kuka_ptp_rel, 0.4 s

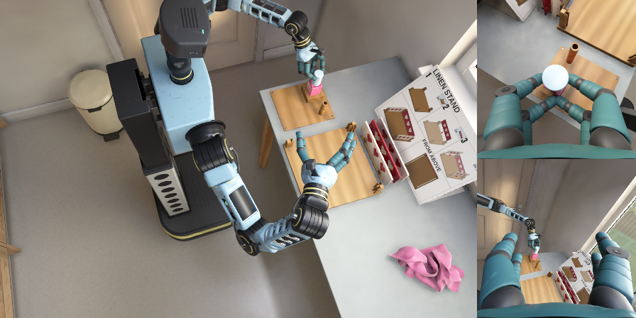R joints 16 52 53 116 -54 89 -131, 347 -335 537, 54 84 -7, 78 -47 41, 112, tips 19 -66 131, 19 66 131, -19 66 131, -19 -66 131. L joints 64 42 -71 93 -100 57 -107, 563 80 139, 28 -51 -81, -88 -48 0, 28, tips 19 21 130, 19 -23 131, -19 -5 125, -19 5 125. Torso joints 741. Base. Camera -4 -662 1475, 12 34 -93, 95 -31 1

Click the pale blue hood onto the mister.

R: PTP_REL {A1 0.03, A2 0.11, A3 -0.41, A4 -0.19, A5 -0.13, A6 -0.20, A7 -0.21}
L: PTP_REL {A1 -1.08, A2 -0.52, A3 -0.44, A4 -1.32, A5 -0.34, A6 -1.24, A7 -1.03}
L: GRIP(13.5)
